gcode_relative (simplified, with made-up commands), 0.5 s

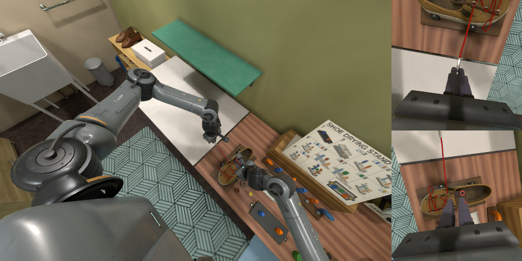R 458 -34 191, 28 30 -91, 96 -5 28, 14. L 464 167 172, 10 -15 -98, -99 2 -11, 5. Base. Camera 201 43 922, 28 30 -91, 72 -69 0

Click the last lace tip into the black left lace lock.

T1 G91 G1 X11.1 Y13.5 Z5.8 A12.1 B7.2 C0.2 S14.2
T2 G91 G1 X9.0 Y12.5 Z23.2 A-7.4 B-0.4 C-0.3 S0.0
